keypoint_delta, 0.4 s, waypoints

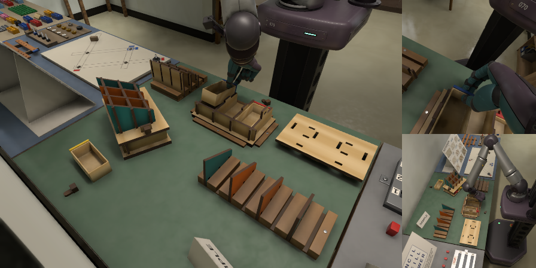R 83 422 660, -28 95 10, 61 10 79, 4, tips 15 37 125, 23 57 125, 7 56 125, -10 43 56, -22 41 51. Base. Camera 1277, -2 69 72, 100 2 0

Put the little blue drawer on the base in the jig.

R482524478533504541527494534t502514496i499494497m500495498r500500500l500500500 B500500500
